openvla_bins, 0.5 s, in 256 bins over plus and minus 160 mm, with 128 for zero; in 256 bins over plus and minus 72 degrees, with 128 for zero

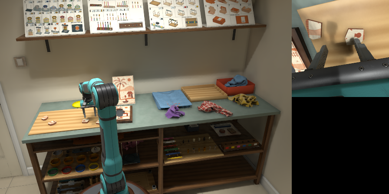R -419 137 1749, 4 91 42, -98 12 -18, 66. Base. Camera 905, -3 -91 -42

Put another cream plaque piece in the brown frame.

110 133 125 128 126 128 152 128 128 128
